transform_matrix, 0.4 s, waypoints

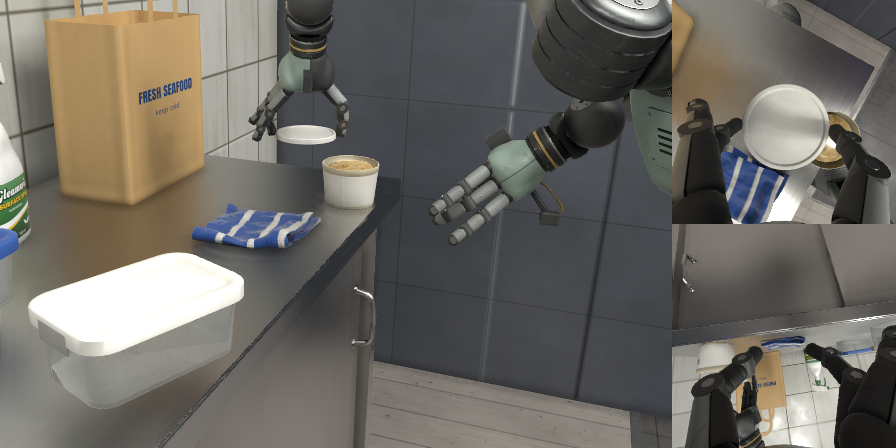R 330 261 72, 38 68 -63, -83 54 9, 50, tips 0 -34 145, 23 103 129, 0 33 147, -23 103 129. L 642 386 127, 34 -8 -94, -24 -97 -1, 100, tips 0 62 145, 23 -88 141, 0 -56 147, -23 -81 144. Camera -588 735 423, 89 -30 -35, -31 -95 3
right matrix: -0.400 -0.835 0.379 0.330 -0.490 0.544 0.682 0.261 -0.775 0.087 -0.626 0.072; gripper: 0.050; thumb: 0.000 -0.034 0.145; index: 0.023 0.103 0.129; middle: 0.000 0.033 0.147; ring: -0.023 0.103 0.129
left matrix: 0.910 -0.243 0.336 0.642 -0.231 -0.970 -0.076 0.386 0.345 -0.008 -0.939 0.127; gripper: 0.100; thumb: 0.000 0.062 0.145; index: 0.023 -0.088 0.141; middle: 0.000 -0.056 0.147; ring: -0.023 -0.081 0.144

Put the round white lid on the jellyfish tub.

right matrix: -0.400 -0.835 0.378 0.330 -0.490 0.544 0.681 0.261 -0.774 0.087 -0.627 0.072; thumb: 0.000 -0.035 0.145; index: 0.023 0.102 0.129; middle: 0.000 0.033 0.146; ring: -0.023 0.102 0.129
left matrix: 0.911 -0.245 0.332 0.604 -0.232 -0.970 -0.079 0.327 0.341 -0.005 -0.940 0.118; gripper: 0.085; thumb: 0.000 0.055 0.146; index: 0.023 -0.090 0.140; middle: 0.000 -0.045 0.148; ring: -0.023 -0.082 0.143
